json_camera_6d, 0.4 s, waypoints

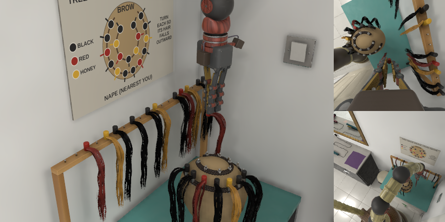R 124 -18 1066, 0 89 45, -56 -38 74, 12. Base. Camera 1543, 0 -89 -45
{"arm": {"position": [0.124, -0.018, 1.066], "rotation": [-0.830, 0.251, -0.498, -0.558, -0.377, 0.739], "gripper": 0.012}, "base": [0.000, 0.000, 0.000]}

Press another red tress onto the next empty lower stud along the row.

{"arm": {"position": [0.211, 0.060, 0.985], "rotation": [-0.652, 0.342, -0.676, -0.758, -0.287, 0.586], "gripper": 0.000}, "base": [0.000, 0.000, 0.000]}
